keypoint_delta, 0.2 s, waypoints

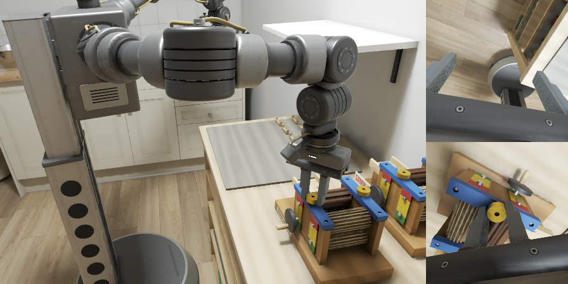R 190 419 543, 0 100 0, -77 0 64, 24. L 19 354 1442, 0 100 0, 32 0 -95, 110. Base. Camera 575, -2 46 89, 100 5 0

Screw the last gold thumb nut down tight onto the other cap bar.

R501501501472500509527500491 L500500501 B500500500
